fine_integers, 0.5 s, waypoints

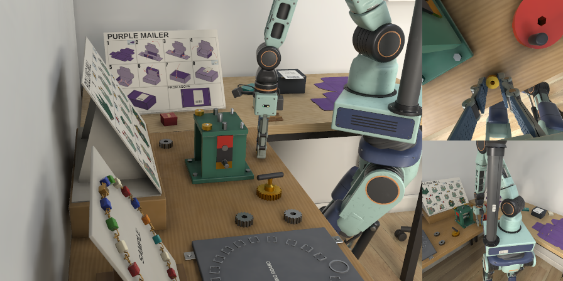R 289 184 25, 0 0 -100, 39 -92 0, 24. Base. Camera -116 1446 633, 37 -83 -41, -91 -42 3
28930,18364,2544,-30789,-6225,-52,2403,0,0,0

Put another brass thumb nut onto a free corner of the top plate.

29379,18792,10697,-27527,-15112,-98,83,-25,10,1
